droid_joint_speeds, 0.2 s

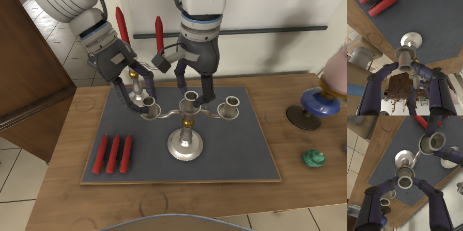R joints 135 -3 -107 89 -71 43 149, 353 -44 255, 0 0 -100, 82 57 0, 23, tips 0 -20 146, 0 19 146. L joints 117 23 -98 100 -60 37 -23, 354 57 235, -18 -43 -88, 92 -38 0, 24, tips 0 21 146, 0 -20 146. Torso joints 450. Base. Head -1 54. Camera 99 0 530, 59 -1 -81, -1 -100 0

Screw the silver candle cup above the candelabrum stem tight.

[0.00, 0.00, -0.01, -0.01, 0.00, 0.00, -0.01, 0.93, 0.000, -0.075, 0.035, 0.000, 0.105, 0.047, 0.00, 0.00, 0.00, -0.01, 0.00, 0.00, -0.01, 0.93, 0.000, 0.000, 0.000, 0.000, 0.000, 0.000, 0.000, 0.000, 0.000, 0.00, 0.00, 0.00]
